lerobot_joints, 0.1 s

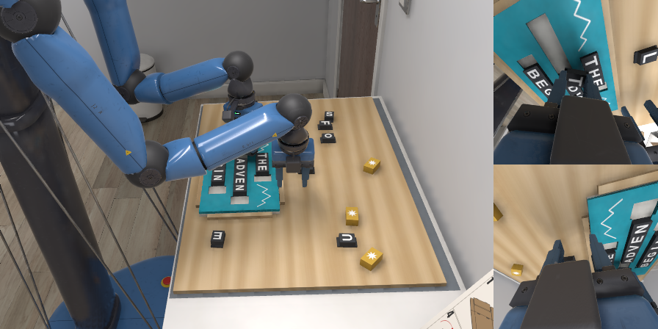R joints -18 15 90 11 -102 112, 505 -37 853, 0 20 -98, -100 4 1, 49. L joints -16 -4 116 3 -108 74, 397 113 858, 5 -7 -100, 84 -54 8, 33. Torso joints 699. Base. Camera 443 -947 1590, -4 80 -60, 100 1 -6
{"right_j1.pos": -17.6, "right_j2.pos": 15.1, "right_j3.pos": 90.4, "right_j4.pos": 11.1, "right_j5.pos": -102.0, "right_j6.pos": 112.5, "right_grip.pos": 52, "left_j1.pos": -16.0, "left_j2.pos": -4.4, "left_j3.pos": 116.0, "left_j4.pos": 3.1, "left_j5.pos": -107.8, "left_j6.pos": 74.1, "left_grip.pos": 35, "t1.pos": 699.1, "forward.pos": 0.0, "left.pos": 0.0, "turn_left.pos": 0.0}

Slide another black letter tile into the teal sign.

{"right_j1.pos": -12.0, "right_j2.pos": 19.5, "right_j3.pos": 84.3, "right_j4.pos": 7.4, "right_j5.pos": -102.2, "right_j6.pos": 106.9, "right_grip.pos": 52, "left_j1.pos": -25.1, "left_j2.pos": -2.9, "left_j3.pos": 114.4, "left_j4.pos": 3.2, "left_j5.pos": -106.2, "left_j6.pos": 94.3, "left_grip.pos": 25, "t1.pos": 699.1, "forward.pos": 0.0, "left.pos": 0.0, "turn_left.pos": 0.0}
